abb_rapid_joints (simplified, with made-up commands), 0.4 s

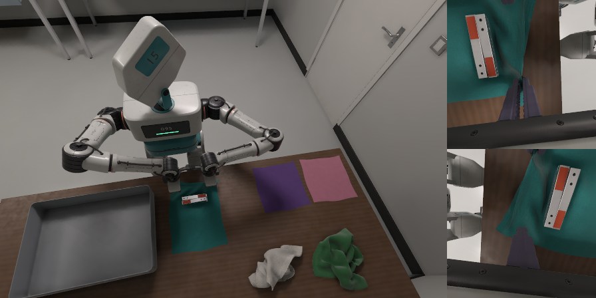R joints 120 10 -112 109 119 -67 -4, 334 2 854, -6 0 -100, 100 0 -6, 0. L joints 95 45 -87 125 100 -94 -10, 334 156 853, -7 0 -100, -100 0 7, 7. Torso joints 248. Base. Camera 748 82 1888, -49 16 -86, 20 98 6
T_ROB_R: MoveAbsJ [120.3,10.0,-112.2,108.7,119.3,-67.1,-4.3], v10, fine, tool0;
T_ROB_R: g_MoveTo 0.0;
T_ROB_L: MoveAbsJ [94.7,45.3,-87.1,125.4,100.1,-93.9,-9.5], v10, fine, tool0;
T_ROB_L: g_MoveTo 7.2;
Set_torso [248.3];
Set_base [0.0,0.0,0.0];

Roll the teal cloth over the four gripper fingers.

T_ROB_R: MoveAbsJ [120.9,9.8,-112.6,111.3,117.7,-65.3,-1.6], v30, fine, tool0;
T_ROB_R: g_MoveTo 24.0;
T_ROB_L: MoveAbsJ [93.9,45.7,-87.8,127.8,97.9,-92.9,-7.8], v30, fine, tool0;
T_ROB_L: g_MoveTo 6.9;
Set_base [-0.1,0.0,0.0];
